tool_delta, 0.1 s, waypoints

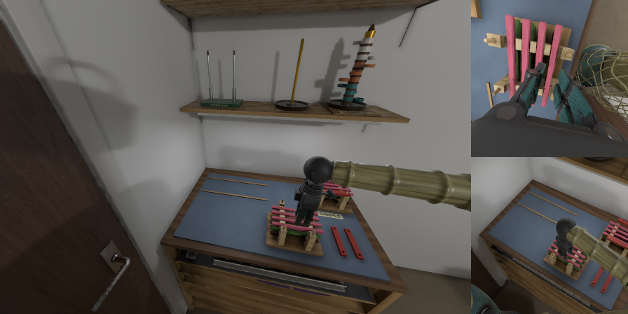R 265 520 413, 0 100 1, -31 1 -95, 27. Base. Camera 694, 0 51 86, 100 0 0

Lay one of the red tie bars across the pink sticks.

R531491485499500519506 B500500500
